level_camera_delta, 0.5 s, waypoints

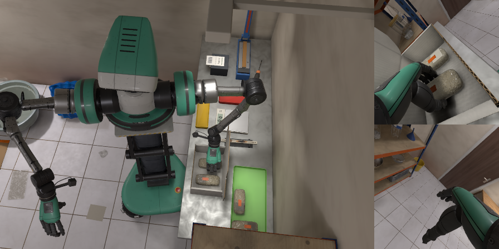R -505 1322 302, 0 100 0, 10 0 -99, 96, tips 15 -12 123, 21 106 124, 4 106 125, -13 107 122, -28 104 102. L 122 1666 674, 4 100 -3, 11 3 99, 51, tips 15 -10 124, 21 -77 126, 4 -77 126, -13 -76 122, -28 -73 110. Base. Camera 1687, 0 87 49, 100 0 0

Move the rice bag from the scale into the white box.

R500500500 L500499501500500500516t500507500i500491500m500491500r500490500l501487500 B500500500
